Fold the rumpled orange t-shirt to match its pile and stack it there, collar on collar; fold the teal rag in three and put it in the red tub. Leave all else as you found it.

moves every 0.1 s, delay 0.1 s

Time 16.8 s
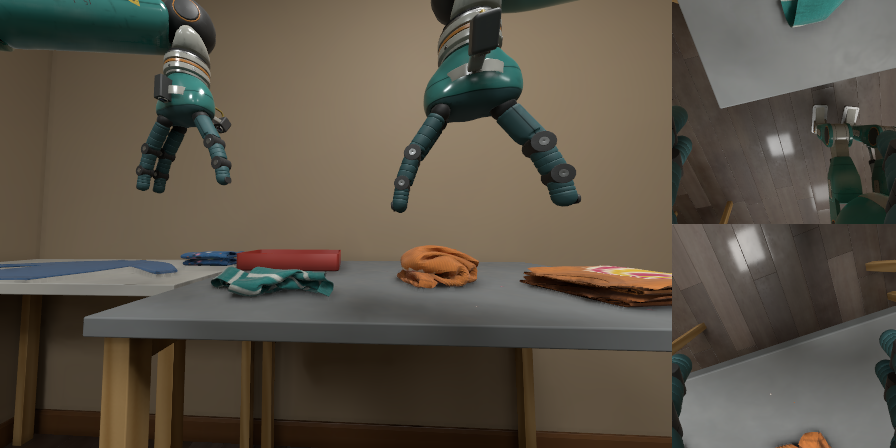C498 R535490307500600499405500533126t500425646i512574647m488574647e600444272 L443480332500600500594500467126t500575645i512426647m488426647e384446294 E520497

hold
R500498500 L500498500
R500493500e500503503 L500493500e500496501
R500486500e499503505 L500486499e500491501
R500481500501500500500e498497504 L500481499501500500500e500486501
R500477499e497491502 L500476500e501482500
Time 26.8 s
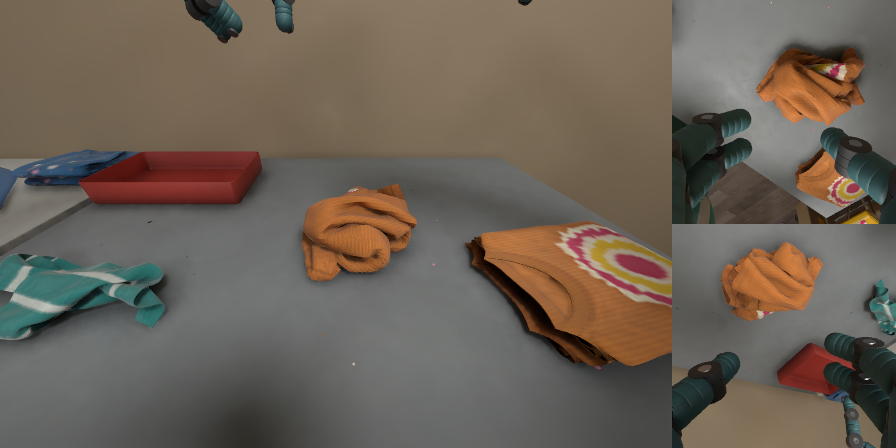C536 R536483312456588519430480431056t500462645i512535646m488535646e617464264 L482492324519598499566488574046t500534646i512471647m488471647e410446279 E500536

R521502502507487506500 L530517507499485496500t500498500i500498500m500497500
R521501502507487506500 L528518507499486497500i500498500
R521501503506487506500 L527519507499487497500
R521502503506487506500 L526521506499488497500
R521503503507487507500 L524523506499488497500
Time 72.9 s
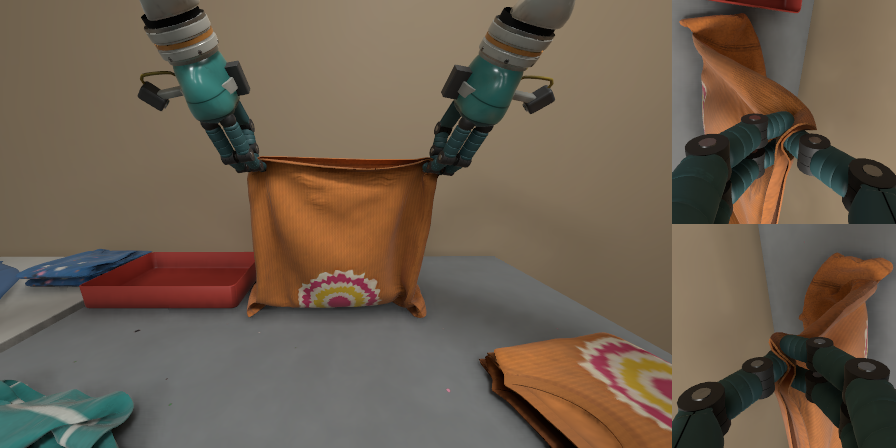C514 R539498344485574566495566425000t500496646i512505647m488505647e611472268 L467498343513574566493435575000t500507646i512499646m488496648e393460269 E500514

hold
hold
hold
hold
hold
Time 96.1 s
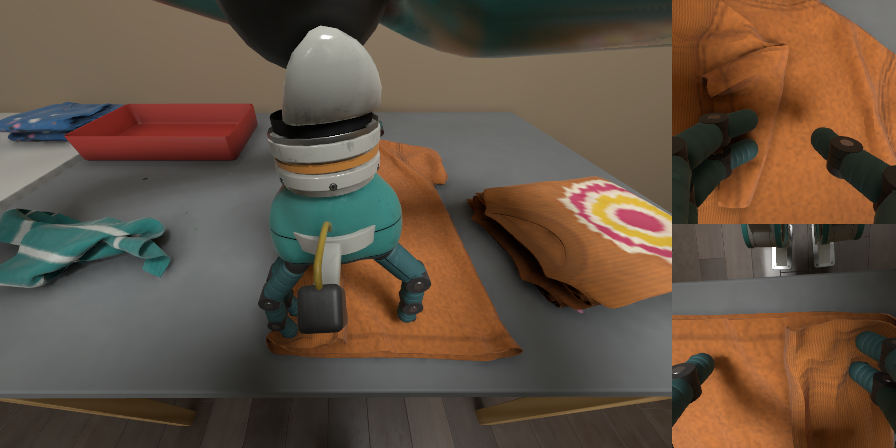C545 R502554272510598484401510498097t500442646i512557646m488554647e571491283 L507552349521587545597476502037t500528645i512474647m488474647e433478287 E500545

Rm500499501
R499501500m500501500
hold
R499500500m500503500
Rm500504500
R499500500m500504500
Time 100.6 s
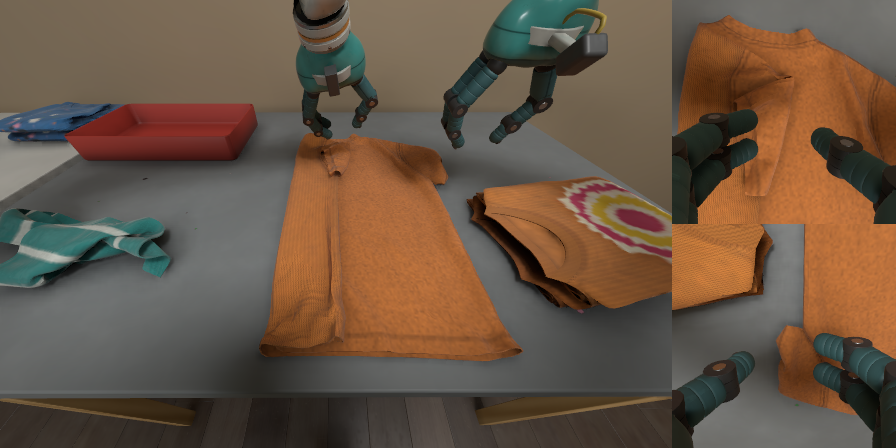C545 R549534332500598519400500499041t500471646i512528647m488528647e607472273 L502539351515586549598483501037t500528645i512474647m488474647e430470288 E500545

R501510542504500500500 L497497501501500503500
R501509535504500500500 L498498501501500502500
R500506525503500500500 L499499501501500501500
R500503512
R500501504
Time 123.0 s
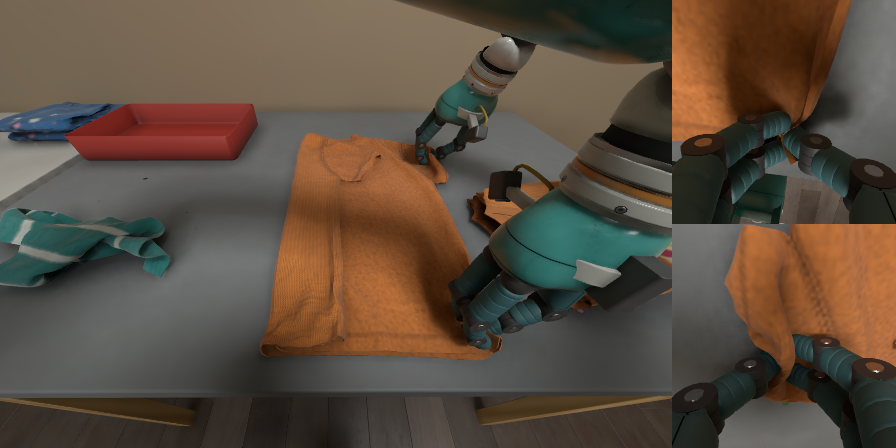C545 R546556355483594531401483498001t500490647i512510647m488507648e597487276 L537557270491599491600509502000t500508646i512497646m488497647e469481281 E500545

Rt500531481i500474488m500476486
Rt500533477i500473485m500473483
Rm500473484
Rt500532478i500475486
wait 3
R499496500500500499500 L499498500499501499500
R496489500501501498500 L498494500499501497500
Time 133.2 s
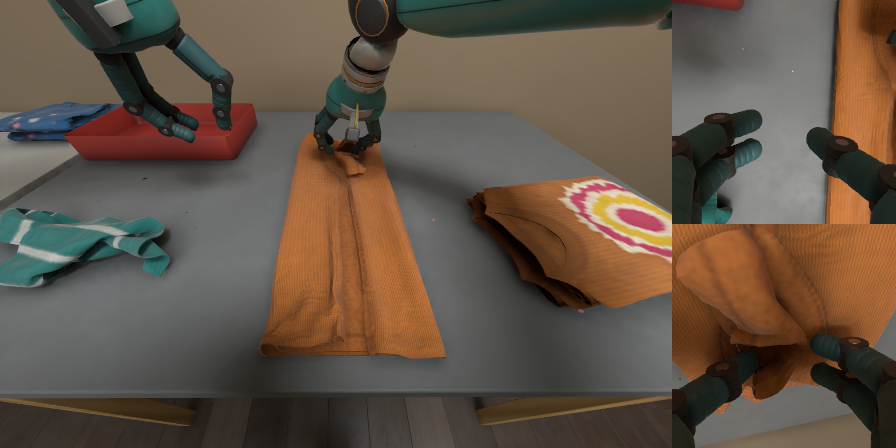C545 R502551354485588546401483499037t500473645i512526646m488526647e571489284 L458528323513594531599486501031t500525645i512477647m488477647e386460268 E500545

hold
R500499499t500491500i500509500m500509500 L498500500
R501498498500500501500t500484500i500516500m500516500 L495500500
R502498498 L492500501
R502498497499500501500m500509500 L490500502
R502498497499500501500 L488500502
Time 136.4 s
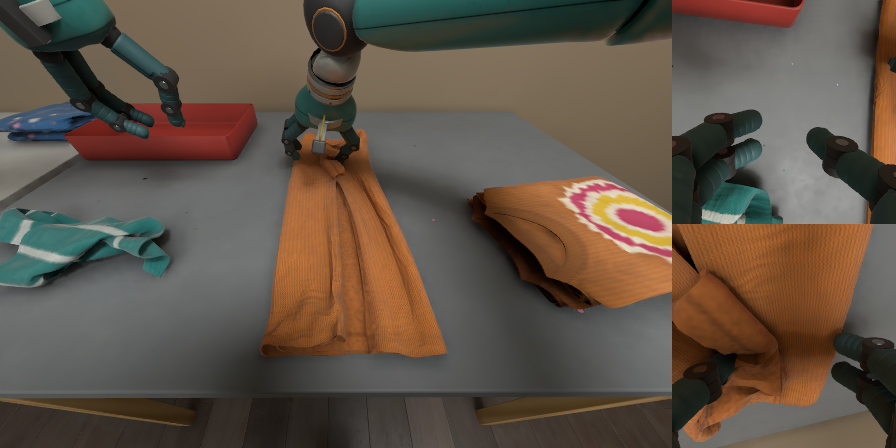C545 R489552349482587547402481499068t500457645i512542646m488542647e564491284 L441528326513594531599486501031t500525645i512477647m488477647e378458259 E500545

hold
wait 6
Rt500501500
R501500500t500501501
R504501500
R507502500
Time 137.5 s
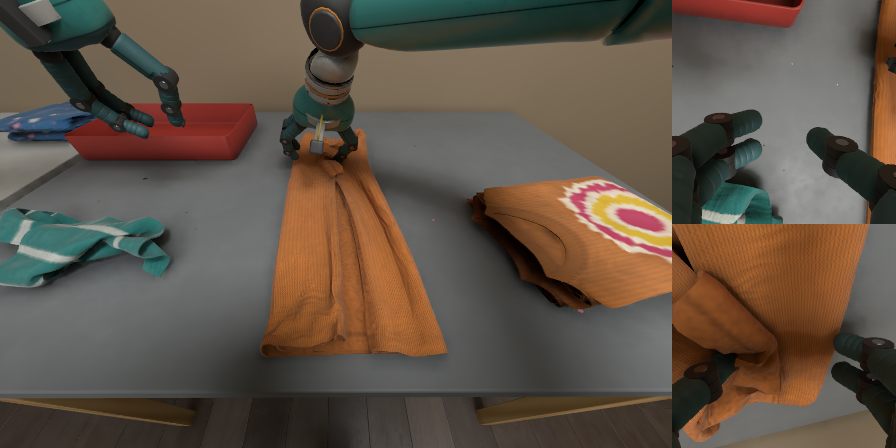C545 R490552349482587547402481499068t500457646i512542646m488542647e564491284 L441528326513594531599486501031t500525645i512477647m488477647e378458259 E500545

R511501499
R515501499
R517501500t500499499
R516500500499500500500
R517499500
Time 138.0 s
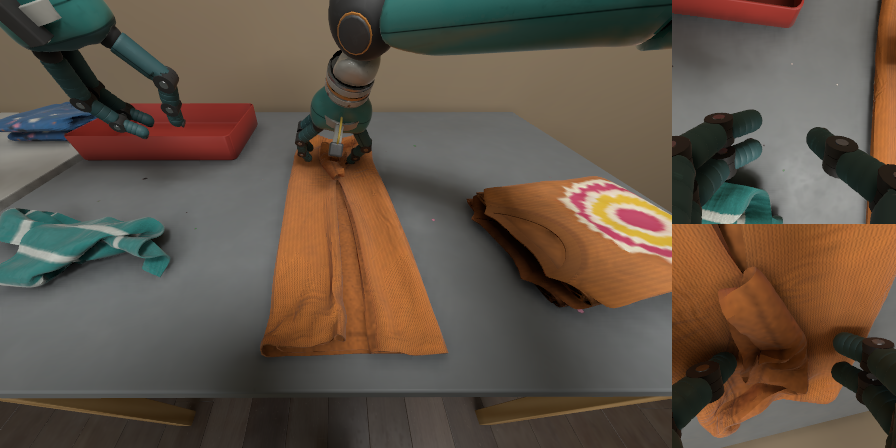C545 R497553349482587547402481499067t500457646i512542646m488542647e570491283 L441528326513594531599486501031t500525645i512477647m488477647e378458259 E500545

R517500500
R514501500499500500500
R510500500
R505500500
hold
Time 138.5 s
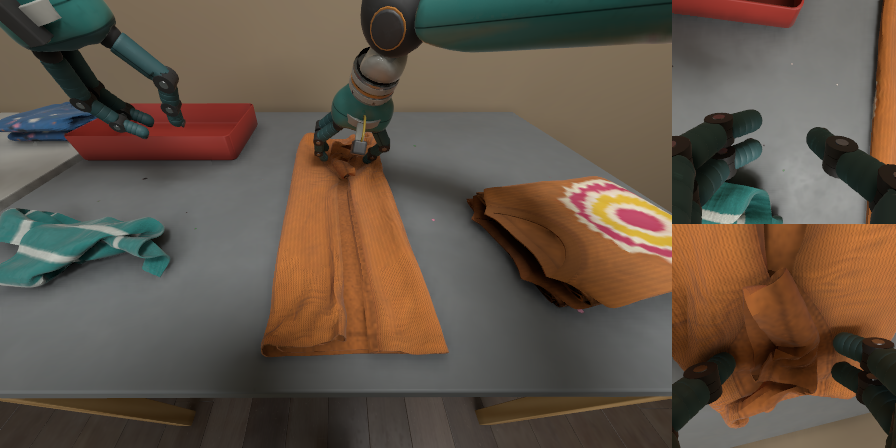C545 R504553349482587545402481499068t500457645i512542646m488542647e577491282 L441528326513594531599486501031t500525645i512477647m488477647e378458259 E500545

R501500500
hold
hold
hold
R504500500
R507500499
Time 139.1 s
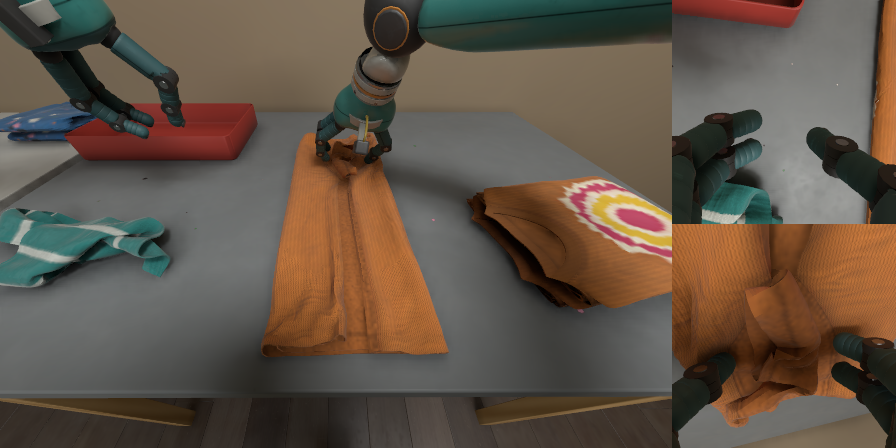C545 R504553349482587545402481499068t500457645i512542646m488542647e577491282 L441528326513594531599486501031t500525645i512477647m488477647e378458259 E500545

R507499500500500499500
R504496501500500498500
R503490503500500496500
R501487504500500496500
R500491503
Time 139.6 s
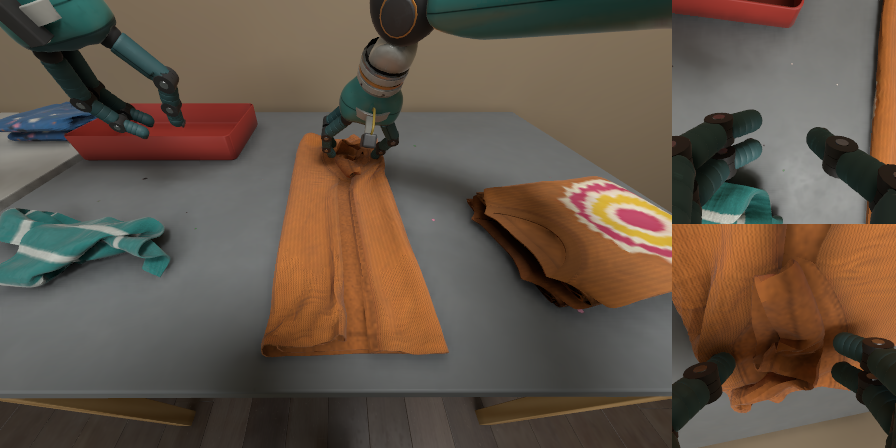C545 R507550350486588546401485499068t500457645i512542646m488542647e578489282 L441528326513594531599486501031t500525645i512477647m488477647e378458259 E500545

hold
hold
hold
Rt500509500i500492500m500492500
R500500501t500512500i500488500m500488500
R500500502t500512500i500488500m500488500
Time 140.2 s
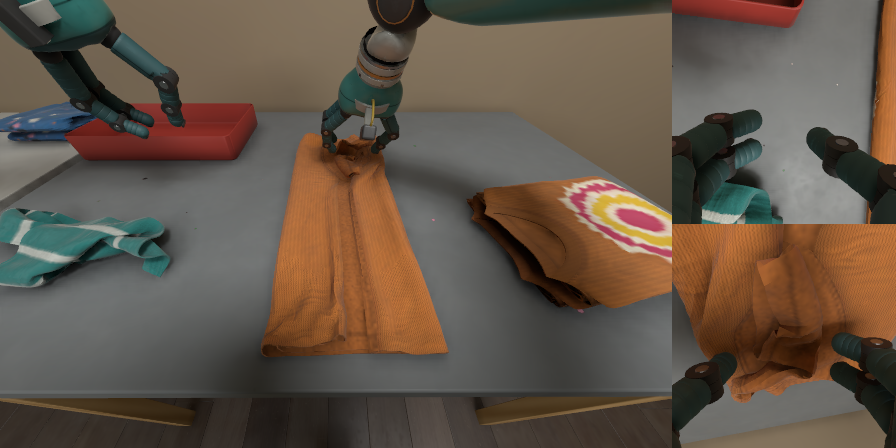C545 R507548351487588546401486499056t500463645i512536646m488536647e577488283 L441528326513594531599486501031t500525645i512477647m488477647e378458259 E500545

R500499502t500512500i500488500m500488500
R499499502t500511500i500489500m500489500
R499499503t500508498i500494499m500493498
R499500503499499499500t500502500i500498500m500497500
R500500503t500505499i500496499m500496499
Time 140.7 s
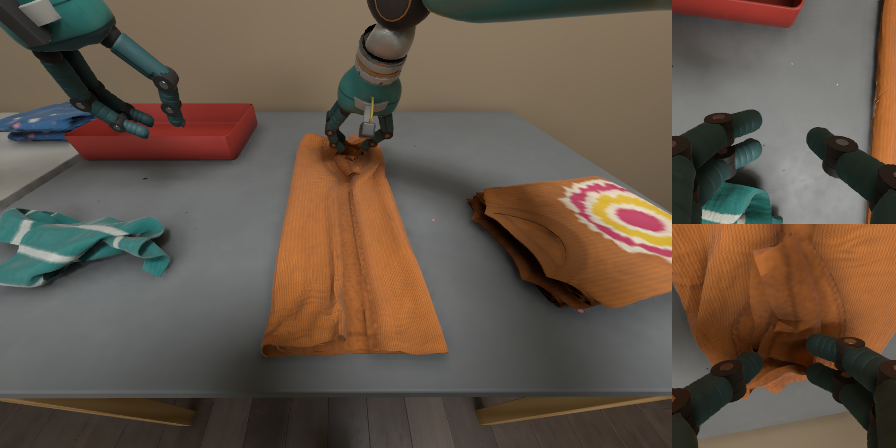C545 R507548352487588545401486499029t500477645i512523646m488523646e576487283 L441528326513594531599486501031t500525645i512477647m488477647e378458259 E500545

R500500502500500500500t500515495i500488497m500488497
R500499502t500502500i500499500m500499500
R499499502t500509497i500492498m500492498
R499500502t500492503i500504502m500505502
hold
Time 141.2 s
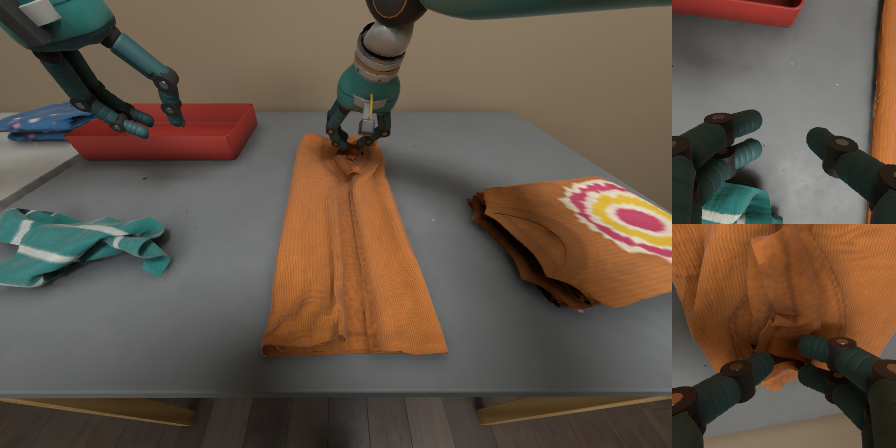C545 R507548353487588545401486498014t500486643i512516645m488516645e575487284 L441528326513594531599486501031t500525645i512477647m488477647e378458259 E500545

Ri500505502
hold
hold
R501503501498500499500t500498500i500503500m500503500
R501506501497500499500i500502500
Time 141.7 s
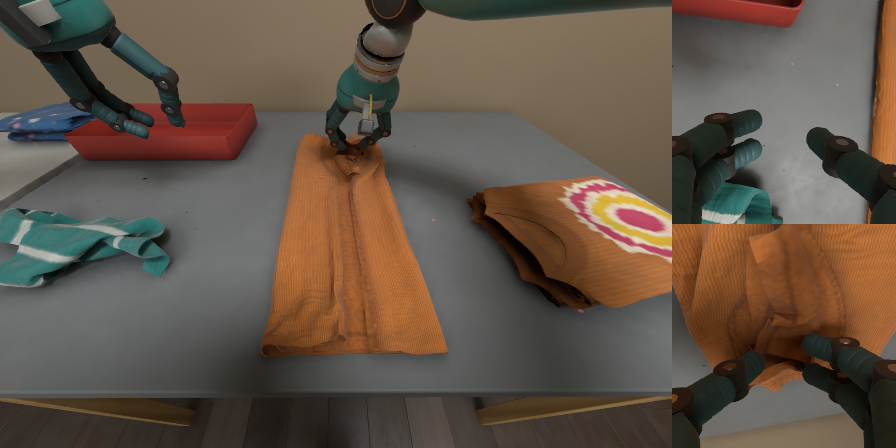C545 R507548353487589544401487498026t500478645i512521647m488521646e574487284 L441528326513594531599486501031t500525645i512477647m488477647e378458259 E500545

R501508501497500499500m500502500
R501508501496499498500
R501508501496500498500
R501507502497500499500
R501505501
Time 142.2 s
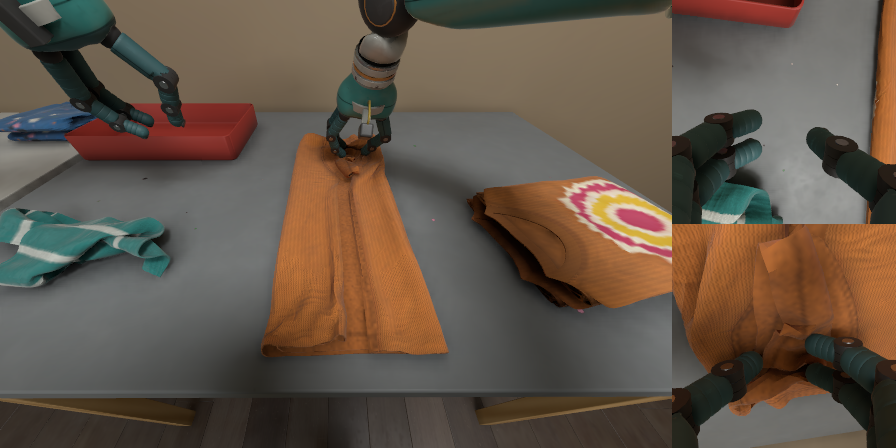C545 R507552354490592539401489499029t500476645i512523647m488523646e571487284 L441528326513594531599486501031t500525645i512477647m488477647e378458259 E500545

hold
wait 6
Rt500504500i500495500m500495500
hold
Ri500495500
Rt500504500i500495500m500495500
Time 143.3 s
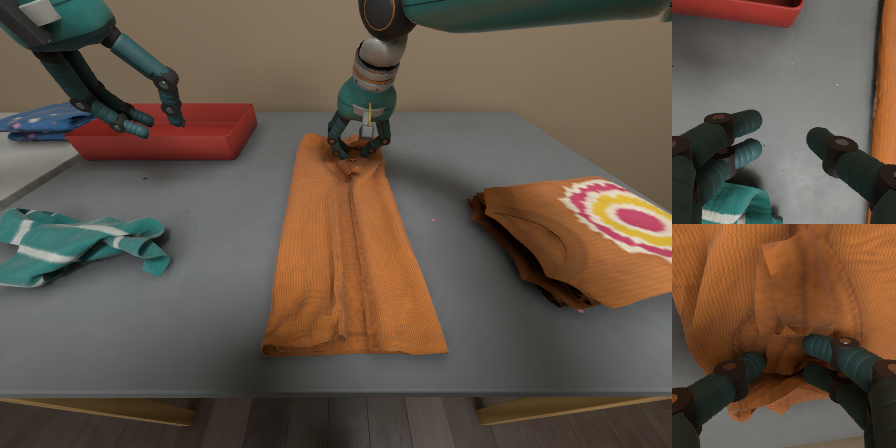C545 R507553354489592538401489499023t500480645i512519647m488519646e571488284 L441528326513594531599486501031t500525645i512477647m488477647e378458259 E500545

R499500500t500504500i500495500m500495500
Ri500495500m500495500
Rt500504500i500495500m500495500
Rt500504500i500495500m500495500
Rt500504500i500495500m500495500
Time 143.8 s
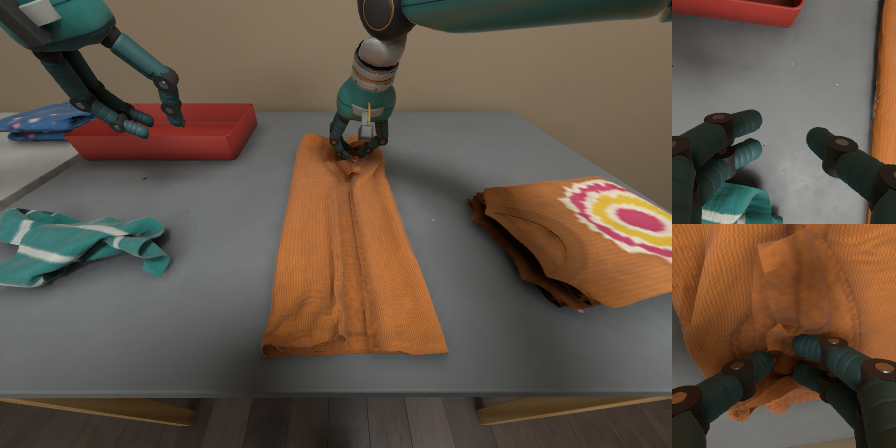C545 R507553354490592538401489499012t500484645i512513647m488513647e570488284 L441528326513594531599486501031t500525645i512477647m488477647e378458259 E500545

Rt500504501i500494500m500495500
Rt500504501i500494500m500495500
Rt500504500i500494500m500495500
Rt500506500i500494500m500495500
Rt500506500i500494500m500495500
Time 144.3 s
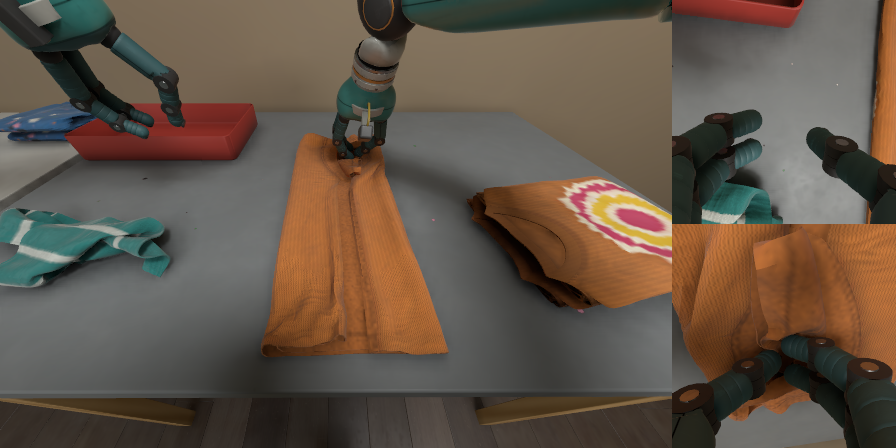C545 R507553354489592538401489499000t500490646i512506647m488507647e570488284 L441528326513594531599486501031t500525645i512477647m488477647e378458259 E500545

Rt500505500m500495500
Rt500506500i500497499
Rt500511495i500490495m500491496
Rt500523486i500481489m500481490
Rt500532476i500474483m500472483
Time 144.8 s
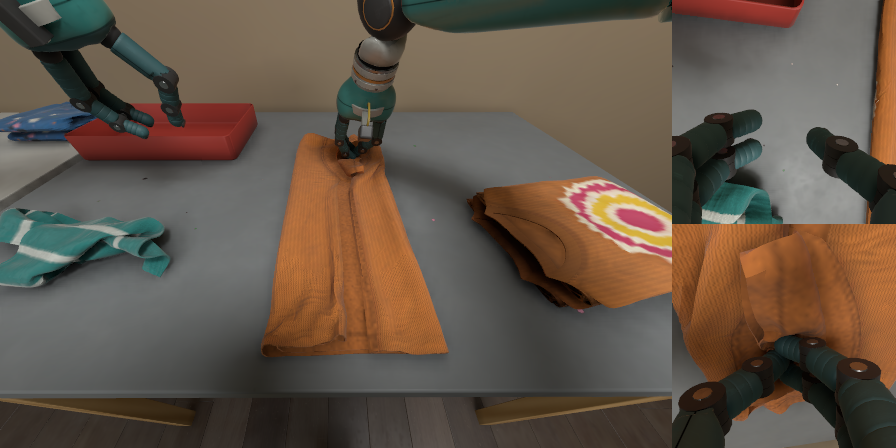C545 R507553354489592538401489499000t500496647i512501647m488503648e570488284 L441528326513594531599486501031t500525645i512477647m488477647e378458259 E500545

hold
Rt500529479i500477485
Rt500523483i500482488m500481487
Rt500518486i500486491m500486490
Rt500517487
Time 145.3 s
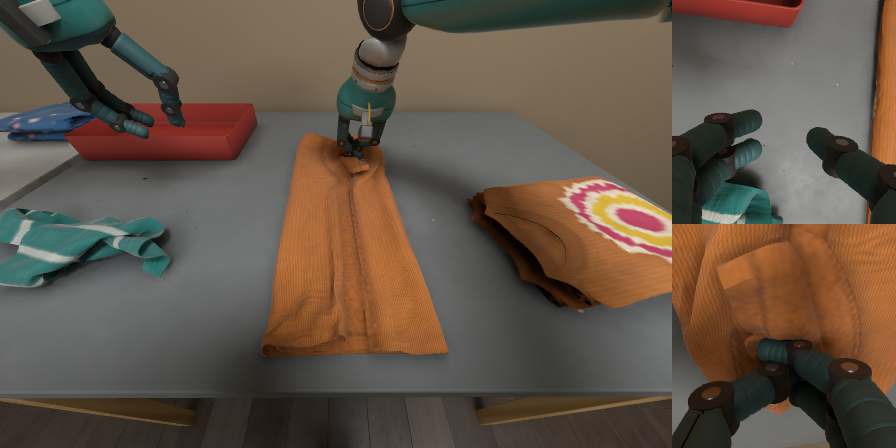C545 R507553354490592538401489499000t500509639i512491641m488491642e570488284 L441528326513594531599486501031t500525645i512477647m488477647e378458259 E500545

R499500500
Rt500515489m500486491
hold
Rt500516488
R499500500
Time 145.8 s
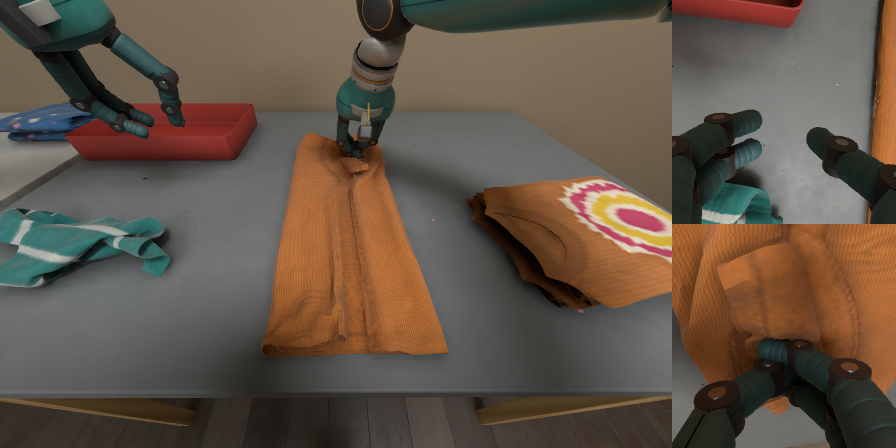C545 R507553354490592538401489499000t500510638i512491642m488491642e570488284 L441528326513594531599486501031t500525645i512477647m488477647e378458259 E500545

hold
Rt500515489m500485490
hold
hold
hold
Rt500515488
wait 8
R500497500t500513491
R500494500t500509493i500492494m500492494e500493502
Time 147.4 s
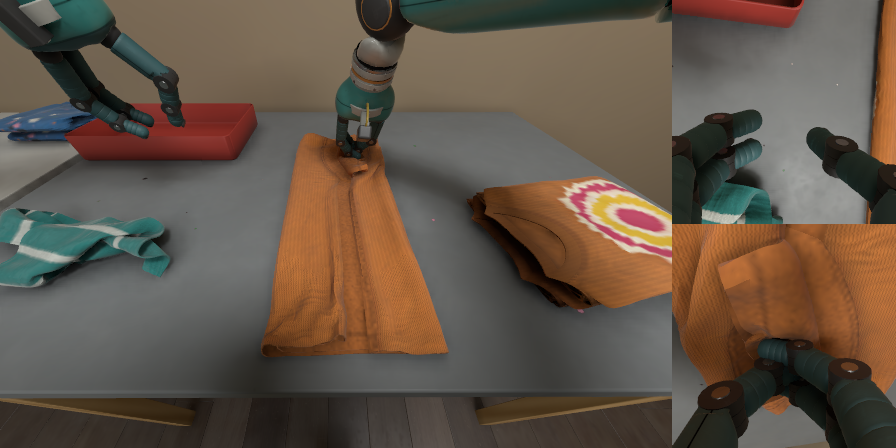C545 R507553354489592538401489499000t500511638i512491642m488491642e570488284 L441528326513594531599486501031t500525645i512477647m488477647e378458259 E500545

R500491500t500492501i500511501m500511501
R500490499t500471506i500524504m500524504
R500492498499500500500t500468508i500529505m500529505
R500492498m500527506
R500494498498500500500t500470509i500527506m500527506
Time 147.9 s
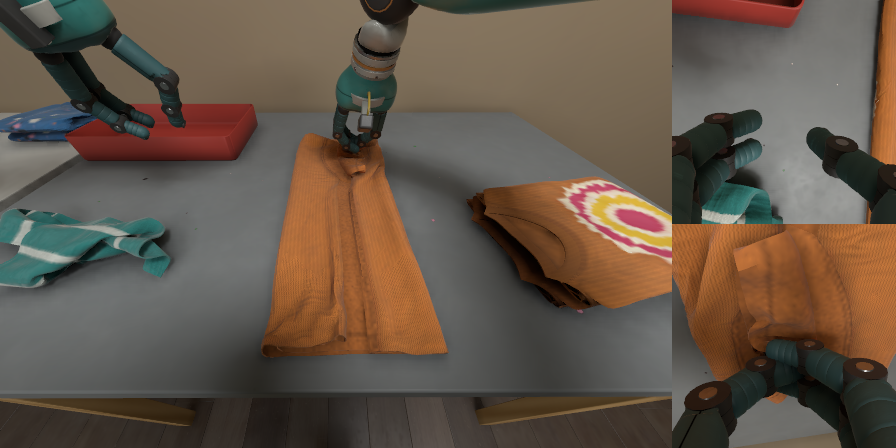C545 R507549354490592537401489499000t500504637i512498640m488498641e571485285 L441528326513594531599486501031t500525645i512477647m488477647e378458259 E500545

R501495497t500481504i500516503
R501495496498500499500t500493499
R501496496498500499500t500497499
R501497496498499500500
R501498495498500500500t500499500
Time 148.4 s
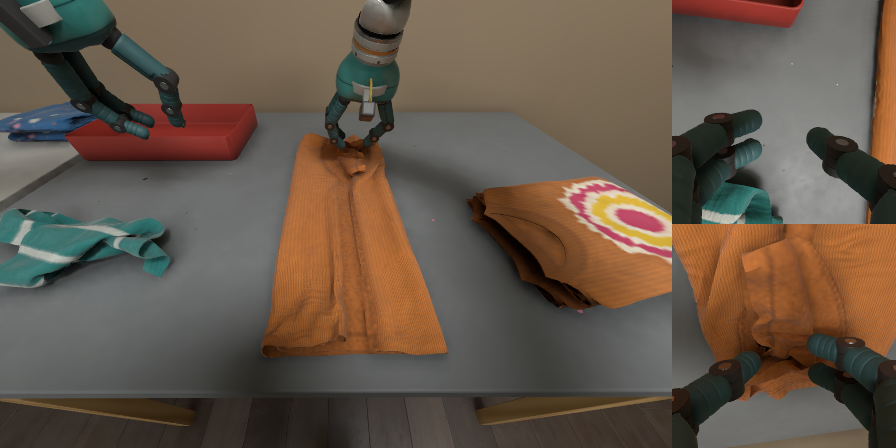C545 R507546352490593534400490499033t500475645i512524647m488525647e571483285 L441528326513594531599486501031t500525645i512477647m488477647e378458259 E500545

R501498494498500500500
R501498493498500500500
R501499494498500500500
R500500496
R500500498
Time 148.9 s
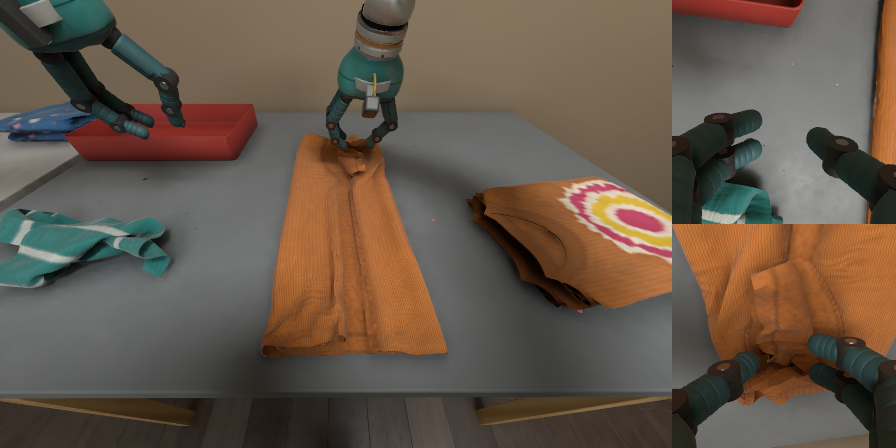C545 R508545349490595531401490499034t500474646i512524647m488525647e573483285 L441528326513594531599486501031t500525645i512477647m488477647e378458259 E500545

hold
hold
R502501506499500500500i500499500
R503503512497499500500t500505499i500496499m500496499
R502506516496499499500t500502500i500499500m500498500
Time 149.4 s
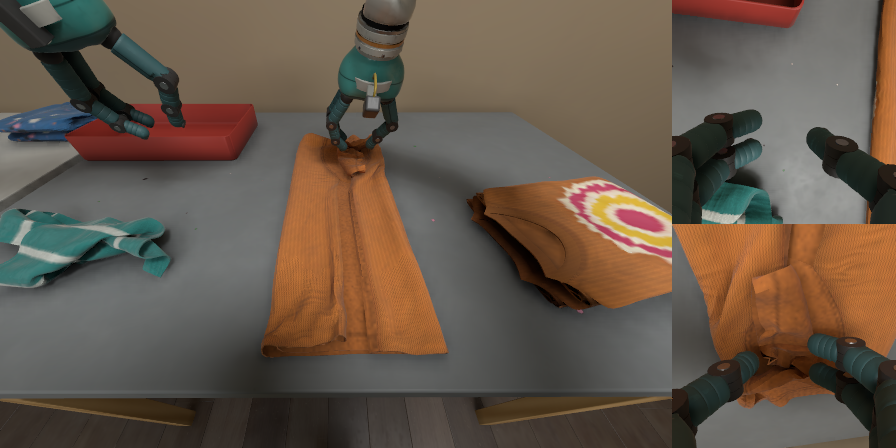C545 R508545350490595530401490499034t500474645i512524647m488525647e572483286 L441528326513594531599486501031t500525645i512477647m488477647e378458259 E500545

R502508517496499499500t500506499i500496499m500496499
R502509514497500499500t500499500i500501500m500500501
R501510508498500500500t500499500
R501511505
R500511503
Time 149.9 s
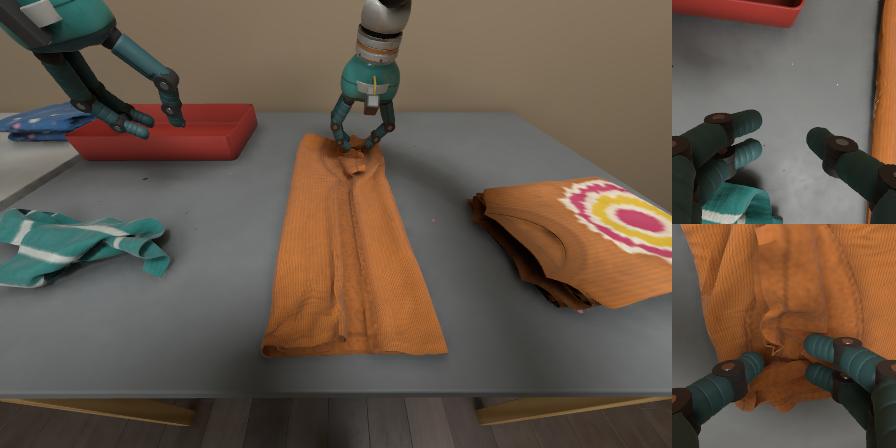C545 R509550356491597524400491499029t500477645i512522646m488523647e564483286 L441528326512594531599486501031t500525645i512477647m488477647e378458259 E500545

R500509502
R500507501
R500504500
hold
hold
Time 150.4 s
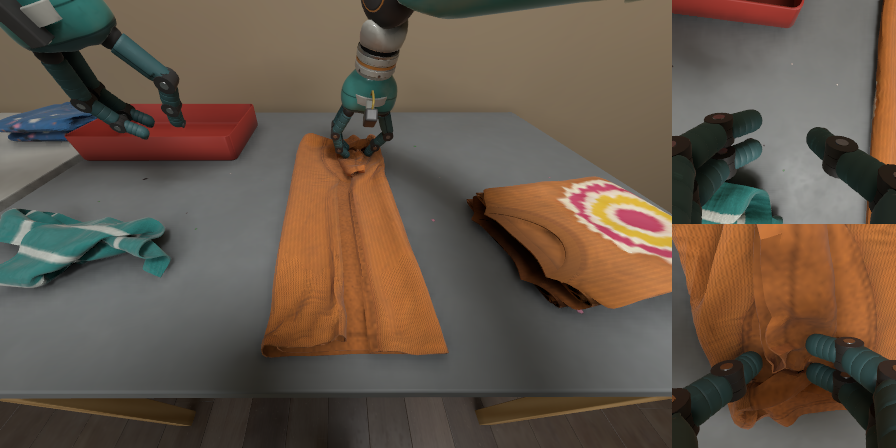C545 R509554357491597524400491498030t500476645i512523646m488523647e561485286 L441528326513594531599486501031t500525645i512477647m488477647e378458259 E500545

hold
Rt500504500i500496500m500494499
R499500501
R498500501m500494499
R498500500t500504500i500496500m500495500
R498500500t500504500i500496500m500496500
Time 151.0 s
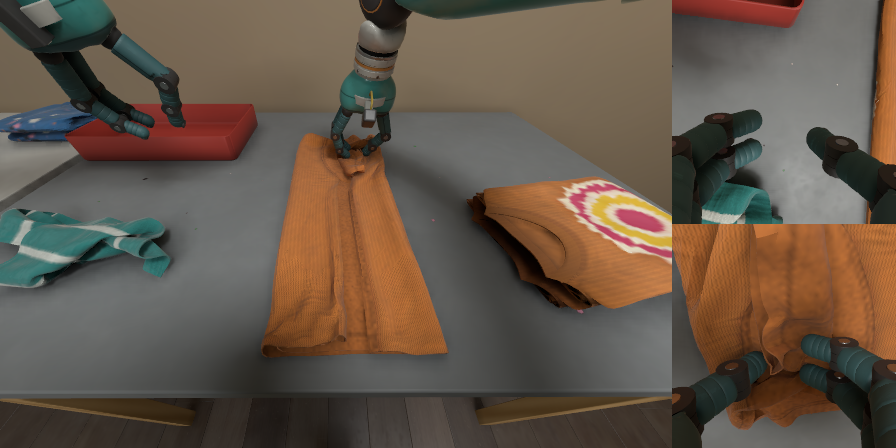C545 R509554357491597524400491499022t500480645i512519646m488518646e561485286 L441528326513594531599486501031t500525645i512477647m488477647e378458259 E500545

R498500500i500496500m500496500
R498500500t500504500i500496500m500495500
Rt500504500i500496500
R498500500t500504500i500496500m500495500
R498500500t500504500i500496500m500495500
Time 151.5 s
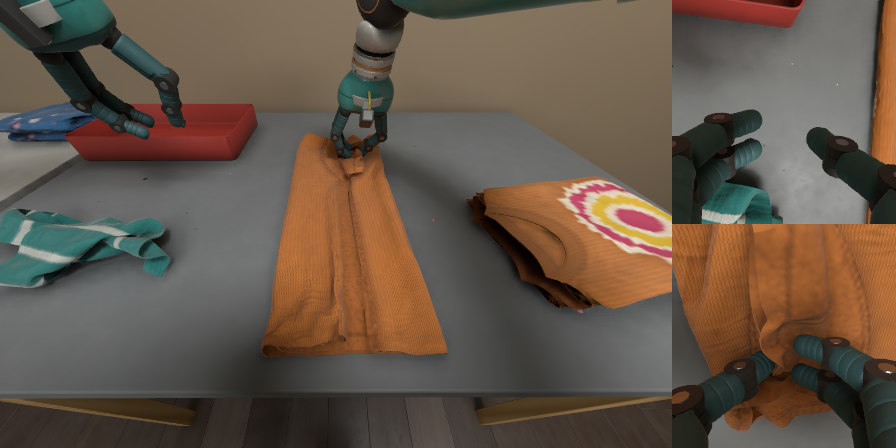C545 R508554357491597524400491499010t500486645i512514646m488512647e560485286 L441528326513594531599486501031t500525645i512477647m488477647e378458259 E500545

R498501500t500504500i500496500m500495500
R498501500t500504500i500496500m500495500
Rt500504500i500495500m500495500
Rt500504500i500495500m500495500
Rt500505500i500495500m500494500
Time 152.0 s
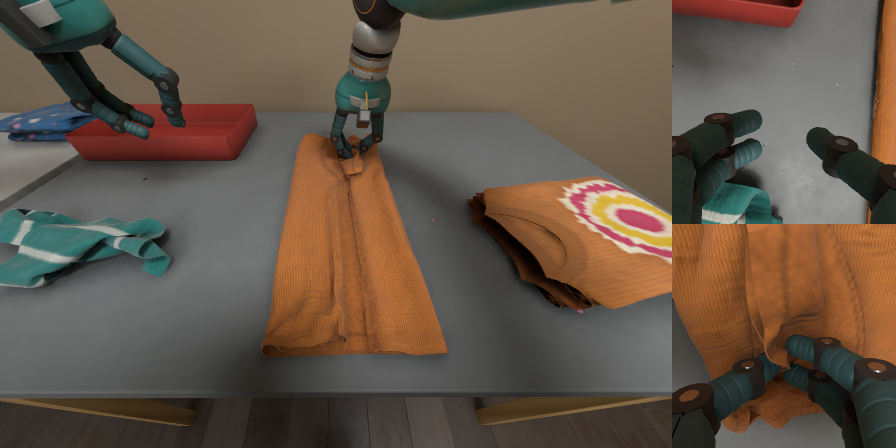C545 R507554357491597524400491499000t500490646i512508647m488506647e559485286 L441528326513594531599486501031t500525645i512477647m488477647e378458259 E500545

Rt500505500i500495500m500494499
Ri500494500
Rt500501499i500493499m500495498
Rt500510496i500493497m500490496
Rt500523488i500484491m500480490
Rt500533479i500476485m500472484
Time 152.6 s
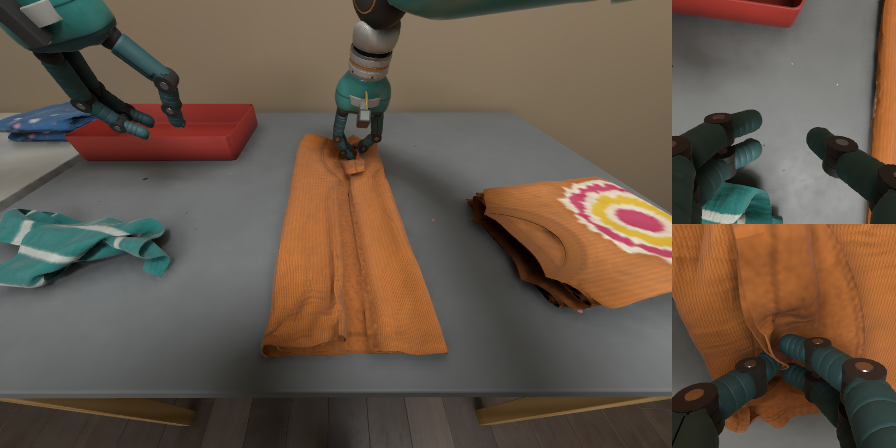C545 R507554357491597524400491499000t500491647i512505648m488505648e559485286 L441528326513594531599486501031t500525645i512477647m488477647e378458259 E500545

Rt500535477i500474484m500470482
Rt500534477
hold
hold
R500500500
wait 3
R499495500501500499500
R497490499503500499500
R493486499505501500500
R489485499507501500500
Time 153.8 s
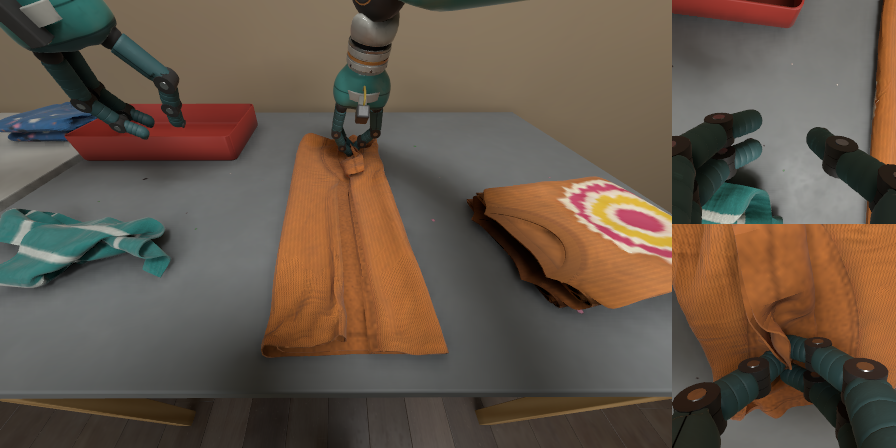C545 R505550357491596528400491499000t500493646i512504647m488504648e561484286 L441528326513594531599486501031t500525645i512477647m488477647e378458259 E500545

R486486499507501499500
R483489499507500499500
R480492498507500499500
R479496498506501499500t500533477e489496502
R480501498506501499500e486498501
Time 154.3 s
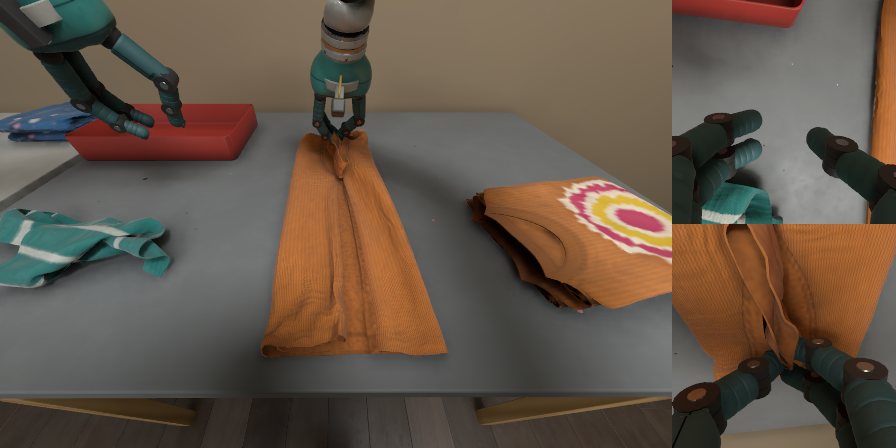C545 R497545356493592539400493499000t500493646i512505647m488504648e560483287 L441528326513594531599486501031t500525645i512477647m488477647e378458259 E500545

R481506498506500499500
R485506499505500499500
R490508498503500499500
R495505499
R498502500
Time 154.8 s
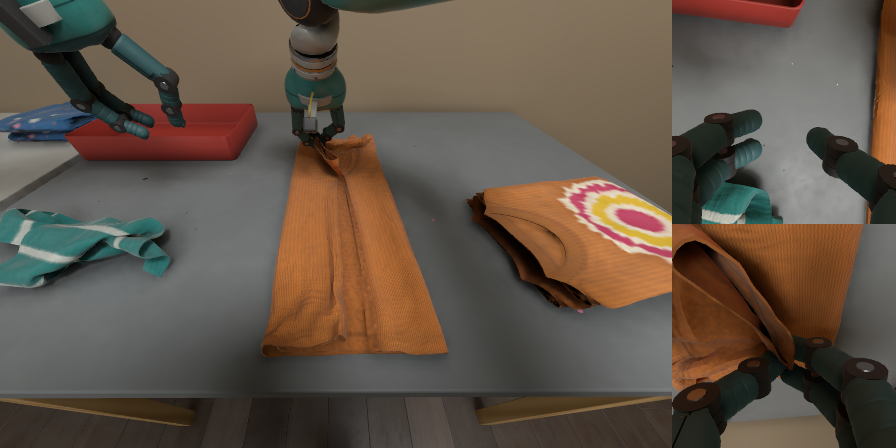C545 R489548356495588547400495499000t500493646i512505647m488504648e553483286 L441528326513594531599486501031t500525645i512477647m488477647e378458259 E500545

hold
hold
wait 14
R496503499501500499500
R493505499501500497500
R491507499501500496500
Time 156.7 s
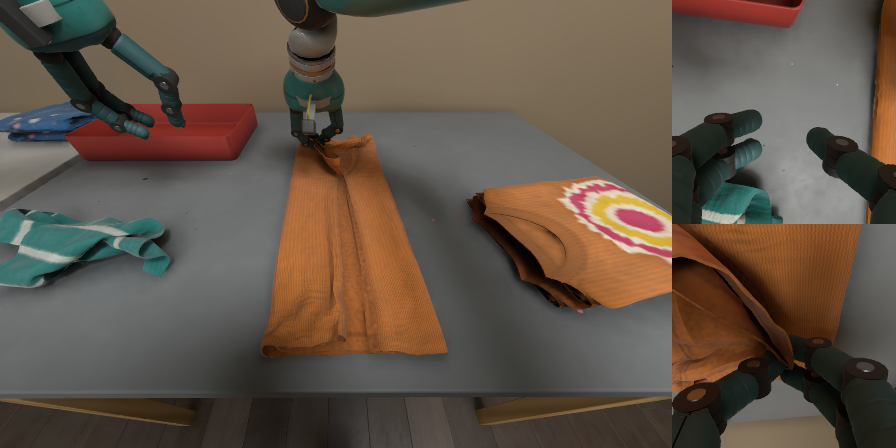C545 R488549355496588547400496498000t500493646i512504647m488504648e550484286 L441528326512594531599486501031t500525645i512477647m488477647e378458259 E500545

R491507499502500496500
R492507498502500496500
R494507499502501495500
R496505499501500496500
hold
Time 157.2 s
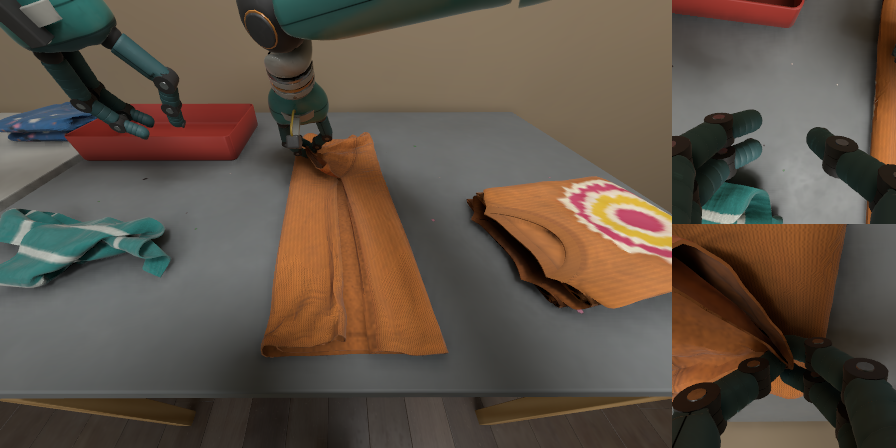C545 R485552355503587550400504499000t500493646i512505647m488504648e543485284 L441528326512594531599486501031t500525645i512477647m488477647e378458259 E500545

hold
L500500500
R500500500m500471482
R499500500t500525484i500481489m500479487
R498499500t500505494i500499496m500498495
R498499500t500487499i500515499m500515498
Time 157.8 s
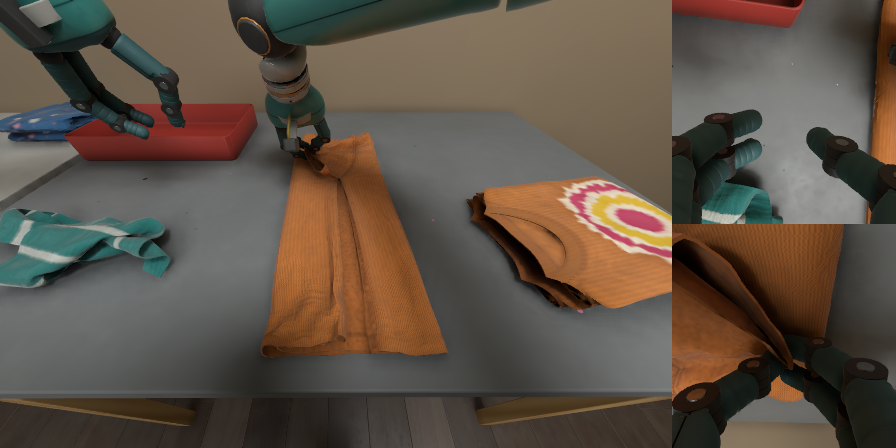C545 R484553355504587550400505499000t500493646i512505647m488504648e542485284 L441528326513594531599486501031t500525645i512477647m488477647e378458259 E500545

R498499500t500482500i500519500m500519499
R498500500t500480501i500519501m500520500
R498499500t500490501i500510501m500511501
R498499500t500498501i500503501m500503501
R498499500
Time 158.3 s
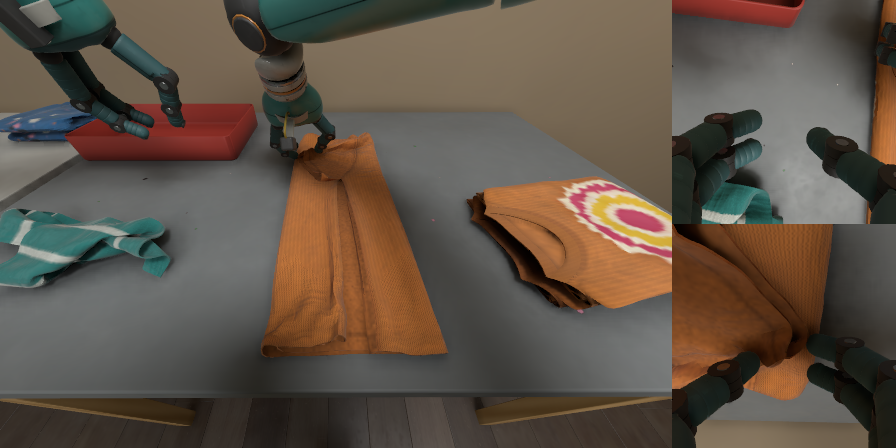C545 R483552355504587550400505499033t500474645i512524646m488524646e541485284 L441528326513594531599486501031t500525645i512477647m488477647e378458259 E500545

R498500500i500499500
R498500500t500501500m500499500
hold
R500499500
hold
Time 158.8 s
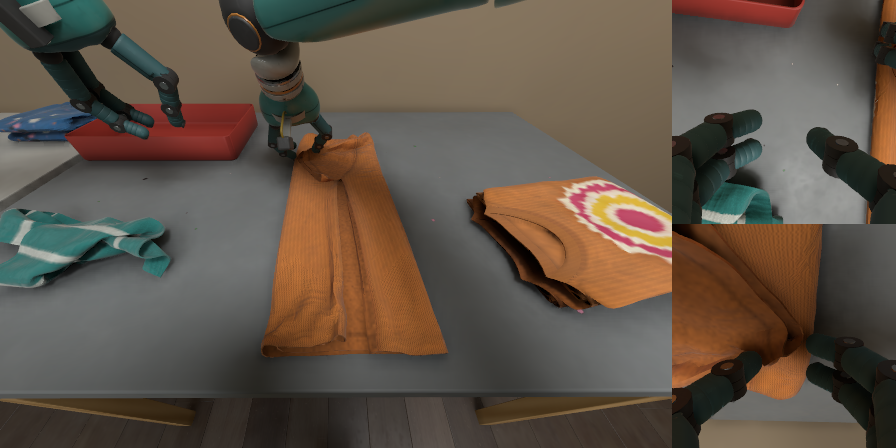C545 R482552355504587550400505499030t500476646i512523647m488523647e540485283 L441528326513594531599486501031t500525645i512477647m488477647e378458259 E500545

hold
hold
R500496500
R500491499
R500486499
R501484500
